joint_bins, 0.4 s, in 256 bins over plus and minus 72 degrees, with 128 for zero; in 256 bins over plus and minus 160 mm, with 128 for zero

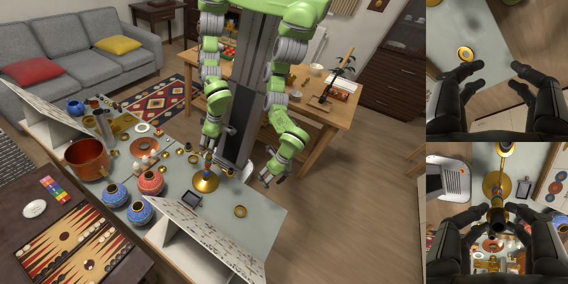R joints -38 17 62 36 113 154 142, 488 118 271, 1 -1 -100, 98 19 1, 23, tips 19 -19 145, 18 20 146, -18 19 146, -18 -18 145. L joints 30 -28 85 52 127 139 65, 413 390 183, 0 0 -100, -86 52 0, 42, tips 18 29 146, 18 -29 147, -18 -29 147, -18 29 147. Torso joints 736. Base. Camera 973 398 883, -60 -34 -72, -57 82 10

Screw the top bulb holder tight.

128 126 136 119 138 117 91 76 128 123 129 128 134 128 128 135 128 128 122 129 128 129 125 130 128 129 128 85 128 128 128 128 128 128 128 128 128 128 128 128 131 128 128 128
